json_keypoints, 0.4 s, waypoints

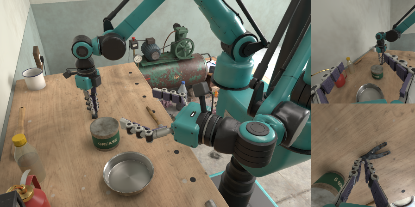R 617 -247 46, 0 0 -100, -70 -72 0, 10. L 532 120 291, 61 -79 -7, -79 -62 5, 116. Camera 649 543 619, -28 -76 -59, -94 35 1
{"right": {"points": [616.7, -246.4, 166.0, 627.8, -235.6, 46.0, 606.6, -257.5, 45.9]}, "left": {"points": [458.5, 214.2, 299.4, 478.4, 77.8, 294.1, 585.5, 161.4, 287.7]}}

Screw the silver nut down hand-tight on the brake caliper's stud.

{"right": {"points": [617.5, -246.8, 164.0, 631.3, -248.6, 43.9, 603.3, -244.0, 44.0]}, "left": {"points": [458.5, 214.7, 299.5, 478.4, 78.3, 294.2, 585.4, 161.9, 287.9]}}
